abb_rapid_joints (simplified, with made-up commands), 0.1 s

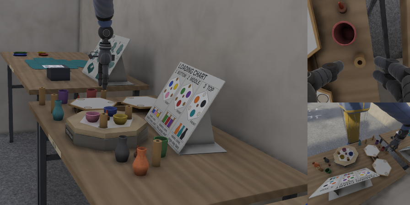R joints 91 1 -116 76 -65 7 90, 795 149 88, 0 0 -100, 23 97 0, 59, tips 0 -42 177, 15 40 178, -15 40 178. Torso joints 764. Base. Camera 152 -1707 507, 44 86 -25, 90 -44 7
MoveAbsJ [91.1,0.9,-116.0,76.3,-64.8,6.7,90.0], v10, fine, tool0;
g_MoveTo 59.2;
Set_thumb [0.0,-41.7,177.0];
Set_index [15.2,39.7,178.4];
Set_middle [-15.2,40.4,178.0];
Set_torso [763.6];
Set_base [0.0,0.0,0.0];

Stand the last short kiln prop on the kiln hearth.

MoveAbsJ [89.7,0.2,-117.2,74.8,-63.4,6.3,89.5], v150, fine, tool0;
g_MoveTo 36.4;
Set_thumb [0.0,-28.7,177.0];
Set_index [15.2,26.9,178.4];
Set_middle [-15.2,28.1,178.0];
Set_torso [765.7];
